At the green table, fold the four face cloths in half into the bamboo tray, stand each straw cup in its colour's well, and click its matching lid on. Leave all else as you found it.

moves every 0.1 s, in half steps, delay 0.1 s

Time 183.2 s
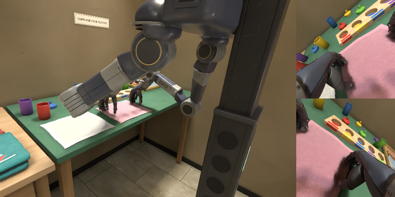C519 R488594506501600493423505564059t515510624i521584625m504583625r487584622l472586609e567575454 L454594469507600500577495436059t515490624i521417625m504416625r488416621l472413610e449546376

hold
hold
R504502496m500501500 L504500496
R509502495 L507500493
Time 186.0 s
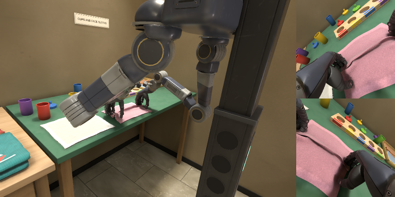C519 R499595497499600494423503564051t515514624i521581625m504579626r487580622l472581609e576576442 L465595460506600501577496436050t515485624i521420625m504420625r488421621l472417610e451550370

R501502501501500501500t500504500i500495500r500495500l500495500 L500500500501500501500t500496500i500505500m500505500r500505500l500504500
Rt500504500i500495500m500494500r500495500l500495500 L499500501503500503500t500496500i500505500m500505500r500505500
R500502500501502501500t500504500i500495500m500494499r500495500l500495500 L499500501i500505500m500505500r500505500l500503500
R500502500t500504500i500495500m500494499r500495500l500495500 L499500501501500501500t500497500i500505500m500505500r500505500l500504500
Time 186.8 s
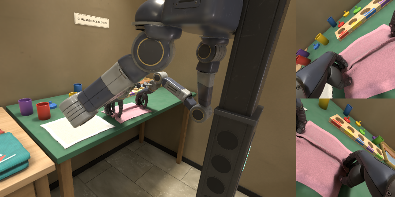C519 R498595498497600496424501564034t515522625i521572625m504570625r487568622l472569609e576576442 L464595461503600503577499436034t515478624i521430626m504429626r488432621l472426610e451550370

R499500501500500500500t500505500i500495500m500495500r500494500l501495500 L497500503t500496500i500506500m500506500r500505500l500505500
R497502503t500506500i500494500m500494500r500494500l501495500 L497500503t500496500i500506499m500506499r500505500l501505500e494492505
R497502503t500506500i500494500m499494500r500494500l500495500 L497500503t500496500i500506499m500506499r500505500l501506500
R497502503t499506500i500494500m499494500l500495500 L497500503t499496500i500506500m500506500r500505500l500506500
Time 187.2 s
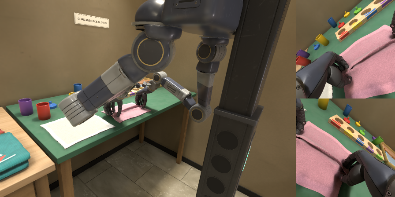C519 R497595499497600496424500565023t516527625i521566626m504565626r487560622l473563609e576576443 L463595462503600503576500436023t516474624i521436625m504435625r488439621l472432610e451550370

R497502503t499506500i500494500m500494500l500497500 L496500504t499495500m500505500l500506500
R496502504t500507499i500493499m500494499 L496500504t499495500i500505500m500505500l500506500
R497502505t500508499 L496500504t500494500m500505500
R494502505t501517495i499492498m500495498r500496500l500496500 L494500505t500493500
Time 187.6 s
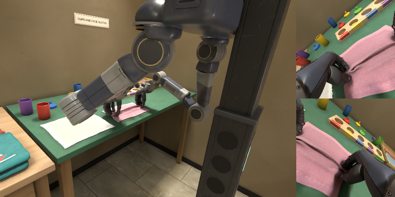C519 R496595500497600496424501564013t515531625i522558625m504558626r487557622l472559609e574576444 L462595463503600503577500436014t516471625i521442626m504441626r488443621l472440610e450549371

R494502505501500501500t503529488i499487495m501492496r500495500 L494500505t499492499
Rt503532486i499485494m501491496l500496500 L496500504t500490497i500505499m500503499r500505500l500505500
Rt503527489i499488495m500493497 Lt501478492i499512496m500506497r500507500l500507500
Rt502524490 Lt502473489i499514494m500508496
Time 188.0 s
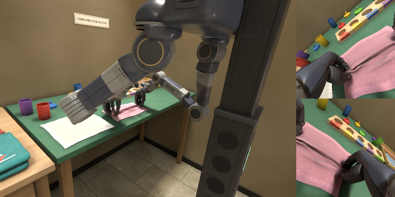C519 R495595501497600496424500564007t516535624i522556625m504557625r487552622l472554609e574576445 L461595464503600503576500436007t516467625i521445625m504444625r488447622l472445610e450549372

Rt502522491i499490496r500499500 Lt501478492i499511496m500506498
Rt502519493i499491497m501494498l500499500 Lt501481493i499509496m500505498
Rt501517494i499492497m501495498 Lt500483494i499508497r500501500l500501500
Rt501516495i499493498 Lt500486496i500507498m500504499r500502500
Rt501515496i500493498 Lt500488497i500506498
Rt501514496i500494498m500496499 Lt500489497i500505498m501503499r500501500
R503502500t500506498i500501500m500502500r499507501l499507501 L502500496501500501500t499496498i500498500m500496500r499493501l498493501
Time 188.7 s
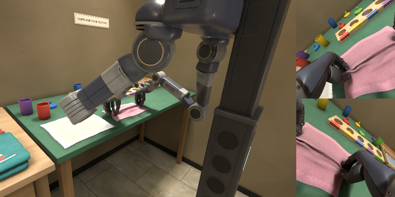C519 R495595501497600496424500564008t516535625i521557625m504557625r487551622l472553609e574576445 L461595464503600503577500436007t516467625i521445625m504445626r487450622l472449610e450549372

R504504499501500501500t500490500i500514501m500514501r499518501l498518502 L504502496t499510500i500485501m500484501r499482501l498482501
R506504495503500503500t499480500i500520500m500519500r500522500l500525500 L506502495503500503500t499519500i500481500m500479500r499471501l500474500
R506502495t499478500i500521500m500516500r501521499l501520499 L506500495t499520500i500478499r501480499
R506502495501500501500t499481499i500516499m500517499 L506500495501500501500t499516499i500482498m501483499l501489499
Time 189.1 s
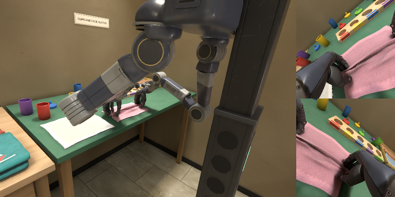C519 R496595500495600498424498564040t515520625i521576626m504573625r487574622l471577610e575576443 L461595463501600505577502436040t515481625i521426625m504427625r486424623l471424610e450550370

R506502495501500501500t500486499i500508499m500513499r500507499l501506499 L507500496501500501500t499511499i500492500m500487499r501495498l501493499
R506500495t500489499i500502499m500510499 L507500496501500501500t500508499i500499500m500490499
R506500495501500501500i500499500m500506500r500501500 L506500495i500503501m500497500r500497500
R507502493t500499500m500504500r500498500l500498500 L506500495t500498500i500501500r500501500l501502500
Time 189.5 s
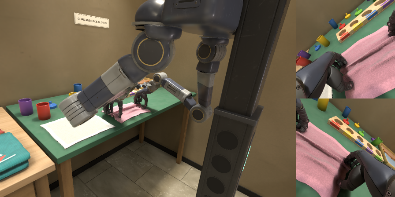C519 R497595499494600499424497564062t515508623i521583625m504586624r487581621l472583609e577576441 L462595462500600506577503436060t515491623i521419625m504414624r487420621l472417609e451550370

R507502493t501515500i500494500m500497501 L506500495t501486500i500504500m500503501r500502500
R506500495t502528497i500487499m500491500 L506500495t501475498i499509499m500506500l500502500
R507500496t503538491i500482497m500487499 L506500495t502469494i499514498m500508499
R506500497t502527493i500486498m500489499r500496500l500496500 L504500496t501480496m500508499r500504500l500503500
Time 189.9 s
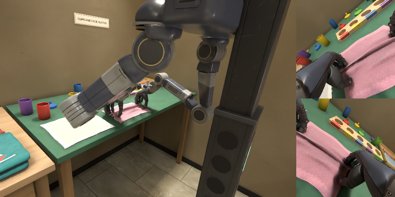C519 R498595498494600499424497564026t516534621i521570624m504579624r487579621l472581609e578576440 L464595461500600506576503436030t516469622i520428624m504420625r487421621l472420609e451551369

R504500496t500508499m500492500r500492500l500492500 L504500496t500495500i500505500m500507500r500507500l500507500
R506500495t499495504i500497501r500490500l500490500 L506498495t499505503r500508500l500508500
R507498493t499492504i500498501r500492500l500492500 L507498493t499506503m500503501r500507500l500507500
R507500493499500499500t499493503m500497501r500494500l500494500 L507498493t499505501m500502500r500505500l500505500
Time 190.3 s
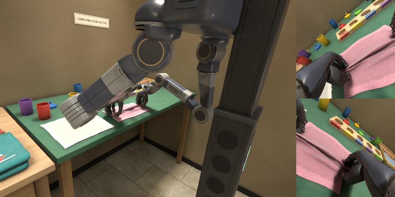C519 R499595498494600499424496564016t516538621i521566625m504572624r487569621l472570609e579576438 L464595461500600506577503436022t516466622i521432624m504426625r487430621l472428609e452551369

R506500495t499495502i500499500r500496500l501496500 L506500495t500504501m500502500r500504500
Rt499496501r500497500 Lt500503501i500500501l500502500
Rt500496501r500497500l500498500 L501500499499500499500t500503501
Rt500497501i500499500l500498500 Lt500503501
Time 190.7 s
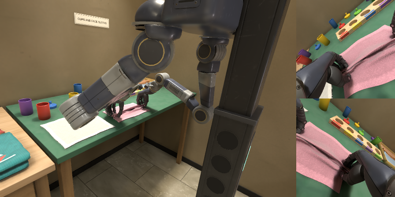C519 R499595497495600498424497564021t515533623i521566625m504570625r487564622l473566609e579576438 L465595460501600505577503436025t515469623i521432625m504427625r487434621l472431610e452551369

Rt500497501 Lr500501500l500501500
Ri500500501
R501500499497500497500 L501498499497500497500r500501500l500501500
R501498499495500491500i500499500 L501496499495500494500
R501496499493500490500m500498500r500499500l500499500 L500496500493500493500
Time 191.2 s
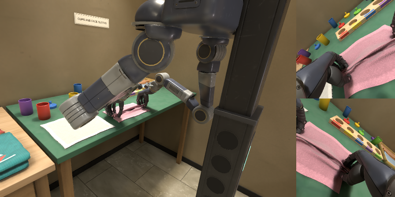C519 R499595497495600498424498564023t515531624i521567626m504570625r487563622l473565609e578576439 L465595460502600504577501436026t515471624i521432625m504428625r487434621l472432610e452551369

R500496500493500493500 L500496500493500493500
Lt500511500i501491500m500496500r500489500l500489500
Rt500490500i500508500m500505500r500511500l500511500 Lt500515500i501485499m500492500r500485500l500487500
Rt500483501i499517500m500514500r500514500l500513500 L501498499r500488500l501488499
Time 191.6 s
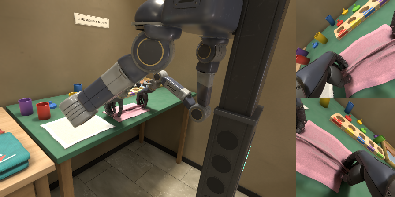C519 R499595497501600493424505564023t515530624i521567625m504569625r487563622l472564609e575576443 L465595460507600500576495436036t515477624i521427626m504426625r487429622l472426610e451550370

Rt500485500i499518499m500515499l500513500 Li500495500r500494500l501494499
Rt500492500i500507500m500512499r500509500l500510500 Li500501500l500497500
Rm499507499r500506500
Ri500497500 Li500501500
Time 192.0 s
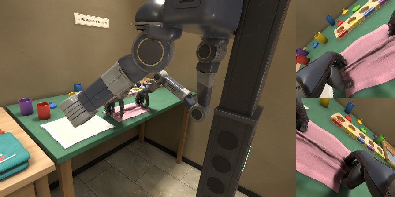C519 R500595497501600493424505564054t515514624i521583625m504583625r487577622l472580610e575576443 L465594460507600500576495436052t515486624i521418625m504420625r487420622l473418609e451550370

Ri500498500m500501501
Rm500499501
R500502500m500497501 L500500500
Rm500497500 Le496494504
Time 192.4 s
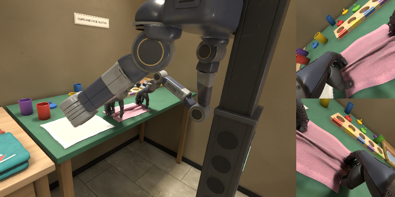C519 R500594497501600494424505564055t515513624i521581625m504586625r487581622l472583610e575576443 L465594460507600500576495436052t515487624i521419625m504420625r487419622l472417609e451550370

Rm500497500
Rm500497500
hold
Rm500498501 L501500499501500501500
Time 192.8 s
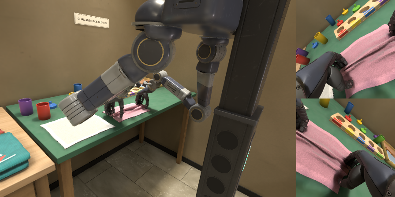C519 R499595497501600494424505564053t515513624i521580625m504581625r487581622l472583610e575576443 L465595460507600500576495436052t515487624i521419625m504420625r487419622l472417609e450550371

R503502497503500503500 L504500499503500503500
R503504497505500506500 L504502499505500506500
R504504499505500506500m501499500 L503502497505500506500
R504504499504500504500 L500502497504500504500
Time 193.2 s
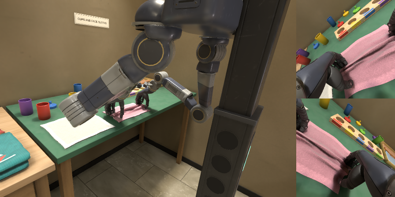C519 R500595497497600497423500564052t515513624i521580625m504581626r487581622l472583610e578576440 L465595460503600503576500436052t515487624i521419625m504420625r487419622l472417609e451550370

R501502499
hold
Rt499500500 Lm499499501
R501502499
Rt499491500i500508500m500508500r500508500l500508499 L501500499t499509500i500492500m499490500r500491500l501494500
R503502497t499481499i500515500m500517499r500515500l500514497 L503500497t499518500i500485501m500481500r500485500l501489498
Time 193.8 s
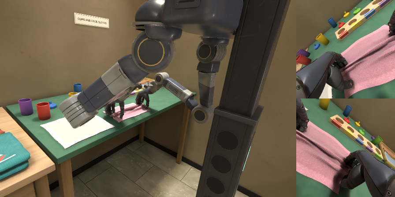C519 R500595497496600498424499564052t516513624i521580625m504581626r487581622l472583610e578576439 L465595460502600504576501436052t515487624i521419625m504420625r487419622l472417609e451551369

R504502496t499479499m499519499 L504500496t499520499i500487500m500479499r500487500
R506502495t499483498m499516499 L506500495t500515499m500484499l500493497
R506502495t500490498m499510499 L506500495t500509499m500491499
R506500495t500498500i500499500m500503500r500498500l500499501 L504500496t501501500i500501500m500497500r500502500l499498499
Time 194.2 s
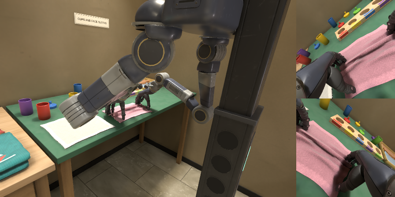C519 R500595497497600498423499564089t514493624i521595625m504599625r487595622l472596606e579576438 L466595459502600504576501436092t514508624i521405625m504398625r487405622l473407608e451551369

R504500496t501509502i500496501m500496501r500495500l500496502 L504500496t501486502i499505501m500505501r500504500l499501500
R504500496t501518503i500493501m500492501 L504500496t501473502i499511501m500510501
R504500496t501524502i500490501m500490501 L506500495t501464500i499516501m500513501
R506500495t501523500i500490500m500492500 L506500495m500510500r500502500
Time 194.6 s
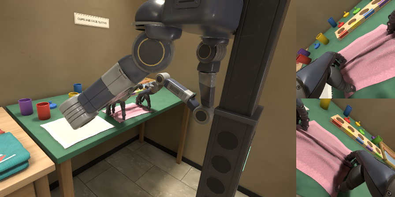C519 R501595496496600498423499564078t515501625i521591626m504596625r487591622l472593608e579576437 L467595459502600504576501436070t515493626i521412626m504403625r487408622l473411609e452551368

R504502496t501515500i500494500r500498500l500499501 L504500496t501487498i500507499m500508500r500506500l499501500
R506502497t500506499m500496499r500495500l500496501 L504502496t500492497i500513498m500516499r500514500l499509500
Rt500502499i500497499m500494500r500492500l500492501 Lt500498498i500511498r500518500l499515500
Rt500500499r500492500l500493500 L504500499t499501499i500507499r500514500
